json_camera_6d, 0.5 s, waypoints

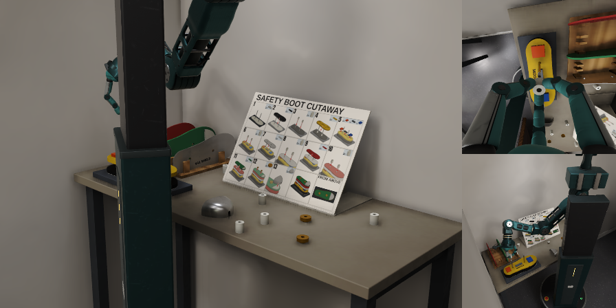R -326 -136 1882, -1 96 27, 99 -4 15, 16, tips 0 -16 152, 13 8 152, -15 9 152. Base. Camera 662, 0 -96 -27
{"arm": {"position": [-0.326, -0.136, 1.882], "rotation": [-0.154, -0.271, 0.950, 0.988, -0.036, 0.150], "gripper": 0.016, "thumb": [0.000, -0.016, 0.152], "index": [0.013, 0.008, 0.152], "middle": [-0.015, 0.009, 0.152]}, "base": [0.000, 0.000, 0.000]}

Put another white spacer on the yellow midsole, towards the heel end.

{"arm": {"position": [-0.326, -0.107, 1.890], "rotation": [-0.148, -0.269, 0.952, 0.989, -0.040, 0.142], "gripper": 0.001, "thumb": [0.000, -0.006, 0.148], "index": [0.000, 0.002, 0.145], "middle": [-0.001, 0.001, 0.144]}, "base": [0.000, 0.000, 0.000]}
